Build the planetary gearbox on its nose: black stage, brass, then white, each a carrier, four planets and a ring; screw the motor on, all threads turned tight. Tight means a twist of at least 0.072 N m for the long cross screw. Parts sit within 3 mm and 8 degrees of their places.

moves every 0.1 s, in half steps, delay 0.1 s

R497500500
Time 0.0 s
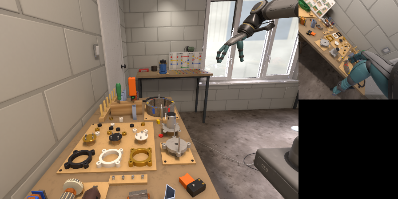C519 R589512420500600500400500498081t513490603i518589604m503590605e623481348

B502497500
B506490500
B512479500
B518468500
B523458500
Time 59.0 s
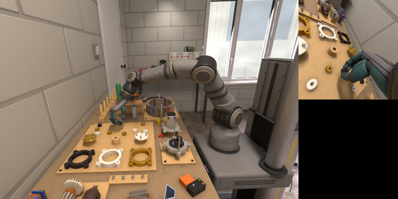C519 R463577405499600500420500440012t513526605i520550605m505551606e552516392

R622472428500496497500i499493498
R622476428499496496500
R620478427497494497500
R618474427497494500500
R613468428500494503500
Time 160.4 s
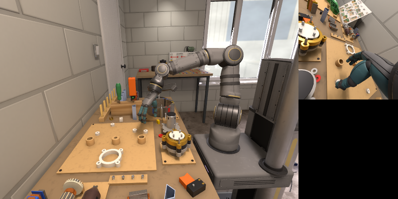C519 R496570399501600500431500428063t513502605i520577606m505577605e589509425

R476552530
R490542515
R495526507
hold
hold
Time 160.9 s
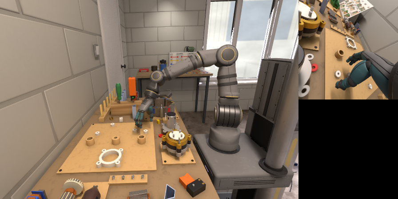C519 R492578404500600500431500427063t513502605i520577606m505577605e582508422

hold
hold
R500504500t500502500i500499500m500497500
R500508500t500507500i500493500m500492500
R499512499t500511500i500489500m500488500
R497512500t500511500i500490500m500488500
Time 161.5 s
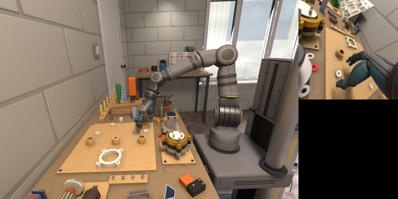C519 R492579404500600500431500428055t513505605i520573606m505572605e582508422

R497514500t500510500i500489500m500488500
R499514501t500510500i500494500m500495500
R499514501t500503500i500494500m500495500
R500512500t500504500i500496500
R499512501t500502499i500497499
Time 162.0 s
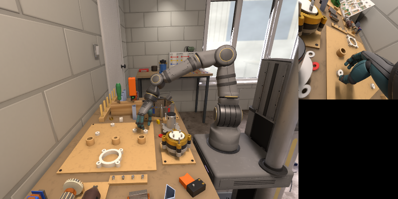C519 R492582404500600500431500428029t513518605i520560606m505559605e581508423

R500512500t500508498i499495499m500496499
R499514501t500502500i500499500m501500500
R500514500m500501500
R500514500
R500514500t500499500i500501500
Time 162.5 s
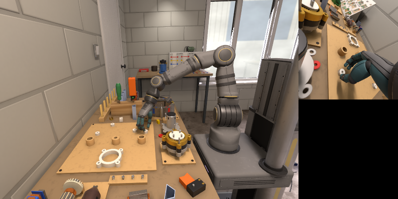C519 R492585404500600500431500428023t513522604i520557605m505558605e580509423

R499518501
R499522501
hold
hold
R500504500
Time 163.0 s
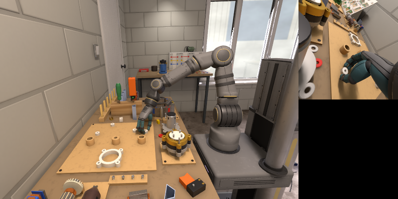C519 R492588404500600500431500428024t513521604i520558605m505558605e579509425

hold
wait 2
Rt500505500i500495500m500495500
R497502500
Ri500495500m500495500
Rt500504500i500495500m500495500
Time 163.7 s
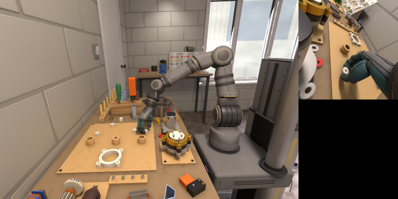C519 R492588404500600500431500428020t513523604i520556605m505556605e578509425

Rt500499500i500495500m500495500
Rt500501500i500499500m500499500
Rt500507498i499498499m500498499
R500496500t501514496i499497498m500497498
R501482499t501515495i499495498m500495497
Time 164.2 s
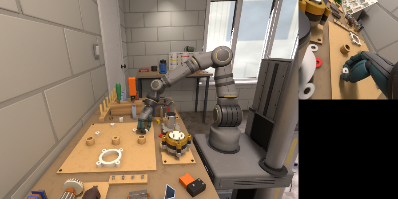C519 R491589404500600500431500428014t513524605i520551606m505552606e578509425

R504462496i499494498m500494497
R518446484i499492498m500493497
R532436467
R553432448
R571430432
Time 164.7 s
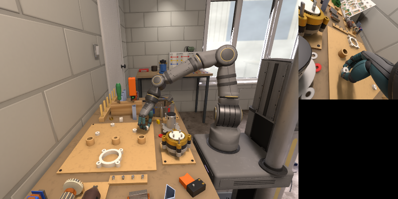C519 R493582402500600500431500428012t513527604i521551606m506552605e583508422

R582428421
R588428416
R588430416
R585432418
R578440425
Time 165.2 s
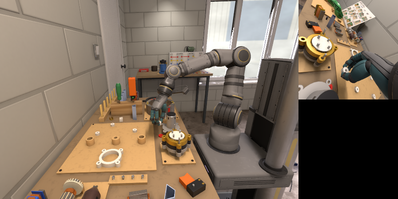C519 R508569388500600500431500428012t513527604i521551606m506552605e600511427

R569448433
R557458444
R547470454
R535492465
R525514474
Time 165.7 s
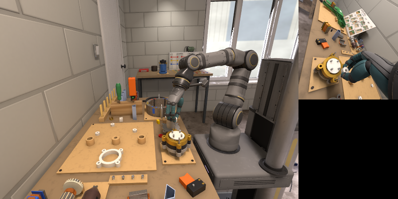C519 R521559376500600500431500428012t513527604i521551606m506552605e609515428

R515530484t502513496
R506534492
R503528497
hold
hold
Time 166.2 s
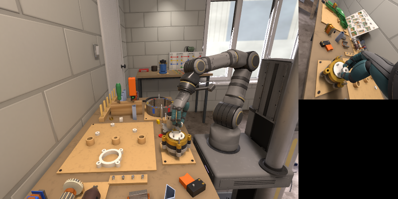C519 R525563372500600500431500428012t513527604i521551606m506552605e610515429

hold
hold
R499506501
R499512501
R499518501
R499522501
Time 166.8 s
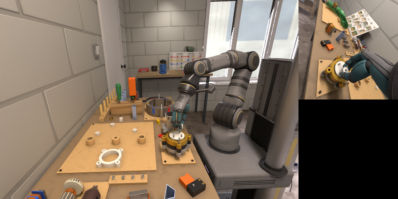C519 R525564372500600500431500428012t513527604i521551606m506552605e611516429

R499524501
R499524501
R499518501
hold
hold
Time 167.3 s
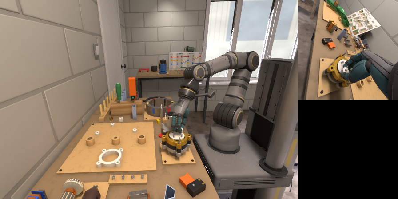C519 R526568372500600500431500428012t513527604i521551606m506552605e610515429

hold
hold
Rt502510497i498494498m499495498
R497502500t501503499i499498499m500498499
Rt500499500i500501500m500501500
hold
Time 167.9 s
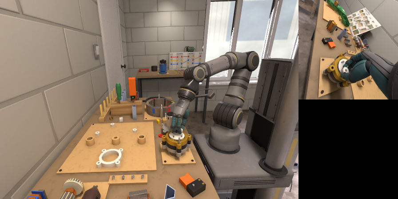C519 R525569372500600500431500428013t514526604i520551606m505552605e610515429

Rt500499500i500502500m500502500
R499496501t500498500i500502500m500503500
R499482501t500494500i500508500m500506500
R497462503i500507500
R484444512500502500500t499497500i500505500
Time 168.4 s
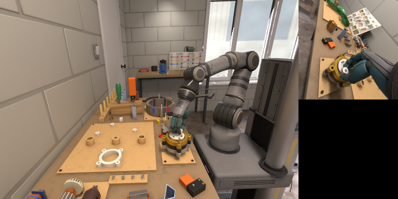C519 R525569372500600500431500428020t513523604i520555606m506556605e610515429

R468436524500504500500i500501500
R445456540500506500500
R426486555500508500500
R408516569500510500500
R395536578500510500500
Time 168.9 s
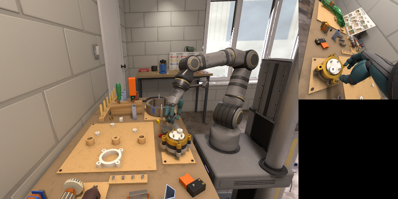C519 R519560376500600500429500429027t512520604i520560606m506559605e607513427

R388546585500512500500
R383550589501512501500e409472467
R382552590501512501500
R386552589501512501500
R392548584501512501500
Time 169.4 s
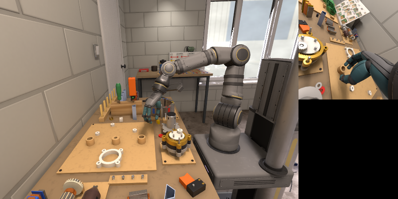C519 R498568392501600499424500434027t512520604i520560606m506559605e592508421

R404542576503512503500
R420544561
R437550547503508506500
R459554530
R478550518
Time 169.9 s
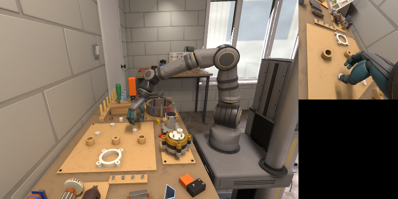C519 R481577405501600500420501440027t512520604i520560606m506559605e570508399

R491536508
hold
hold
hold
hold
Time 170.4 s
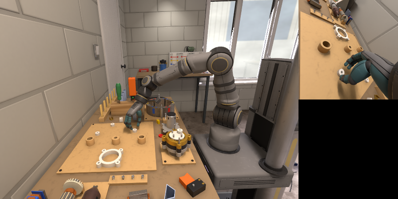C519 R478584407500600500419500441027t512520604i520560606m506559605e564510395

hold
R500508500t500502500i499498500m500499500
R500516500t501507499i499495499m500496499
R500524500t500502500i500498500m500499500
R500526500t500499500
R499520501i500502500
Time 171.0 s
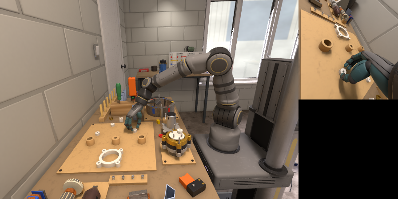C519 R478586407500600500419500441021t513523604i520557605m506557605e564510395

Ri500501500
hold
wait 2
R500500500t500502500i500497500m500497500
R500502500t500504500i500495500m500495500
Ri500494500m500495500
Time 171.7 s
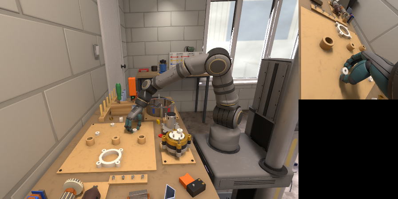C519 R478588407500600500419500441024t513521604i520557605m506558605e562511394

Rt500504500i500494500m500495500
Ri500494500m500495500
Rt500498500m500495500
Rt500504499i499498499m500498499
R500496500t501510497i499497498m500498498
